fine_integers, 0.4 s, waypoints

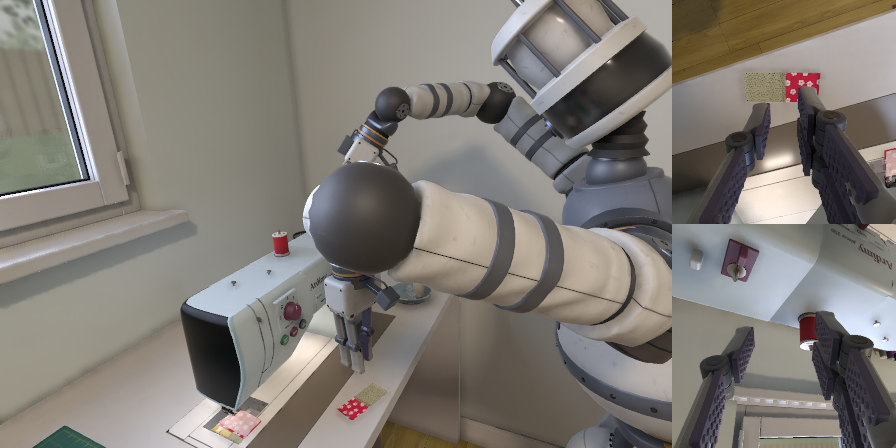R 509 -15 313, 54 27 -80, -45 89 0, 48. L 367 169 102, -1 0 -100, 30 95 0, 22. Camera 100 650 489, 49 -82 -28, -87 -49 -9
50890,-1455,31334,-5750,24367,1929,4791,36709,16879,10165,-4779,-30986,6,2184

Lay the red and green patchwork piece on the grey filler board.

50872,-1489,31280,-5753,24379,1932,4790,37054,16762,8965,-4926,-31043,-50,2187
